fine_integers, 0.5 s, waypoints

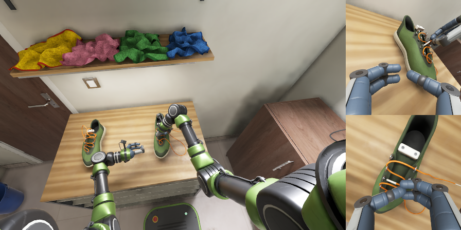R 564 -22 990, 21 8 -97, 47 -88 3, 0, tips 0 -4 126, 12 2 129, -12 2 129. L 509 124 962, 58 -65 -50, -50 -76 41, 10, tips 0 15 130, 12 -13 130, -12 -13 131. Base. Camera 107 -10 1785, 59 -9 -80, -15 -99 0
56414,-2240,98955,-30031,-7617,-3494,0,0,-363,12624,1152,219,12867,-1152,156,12864,50862,12367,96238,22512,-3922,10356,1045,0,1458,12976,1152,-1304,13047,-1151,-1290,13102,0,0,0

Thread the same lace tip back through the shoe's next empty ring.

56364,-1221,98355,-30031,-7614,-3493,0,0,276,12166,1152,-385,12494,-1151,-387,12498,50858,12374,96242,22539,-3969,10407,1068,0,1483,12969,1151,-1315,13041,-1152,-1301,13096,18,37,-2
